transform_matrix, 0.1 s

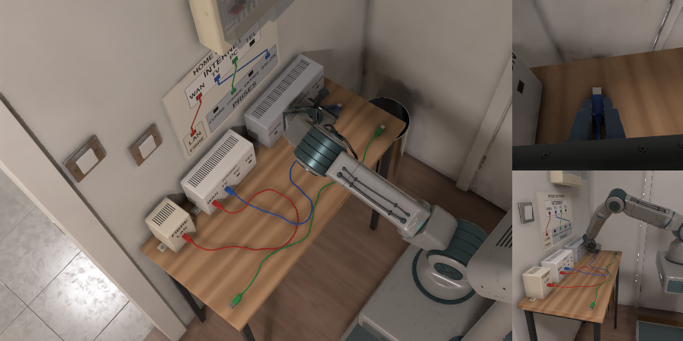R 604 -265 17, -4 -77 -64, -100 6 0, 14. Base. Camera 4 608 1574, 37 -32 -87, -77 -63 -10
matrix: -0.038 -0.998 -0.043 0.604 -0.638 0.057 -0.768 -0.265 0.769 -0.002 -0.639 0.017; gripper: 0.014
base: 0.000 0.000 0.000

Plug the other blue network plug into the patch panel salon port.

matrix: -0.021 -1.000 -0.022 0.603 -0.637 0.031 -0.770 -0.264 0.770 -0.002 -0.638 0.020; gripper: 0.000
